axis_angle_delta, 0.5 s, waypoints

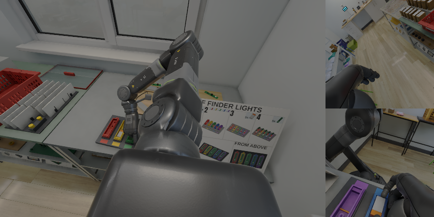R 143 -387 45, -41 3 -91, 6 100 0, 22, tips 17 21 107, 17 71 108, 7 44 63, -10 42 57, -22 41 52. L 517 139 524, 0 0 -100, -100 0 0, 96, tips 15 12 123, 21 -106 124, 4 -106 125, -13 -107 122, -28 -104 102. Base. Head -81 47. Camera 23 -81 602, 7 -67 -74, -99 -15 4

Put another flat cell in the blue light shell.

right position: 0.0 -0.1 -1.1; rotation: 0.63 -0.48 -0.61 0.1; gripper: 1.8; thumb: 0.0 0.2 -0.1; index: 0.1 -0.3 -0.1; middle: 0.0 0.0 0.3; ring: 0.0 -0.1 0.2; little: 0.0 -0.1 0.2
left position: 0.0 0.0 0.0
base: 0.0 0.0 0.0
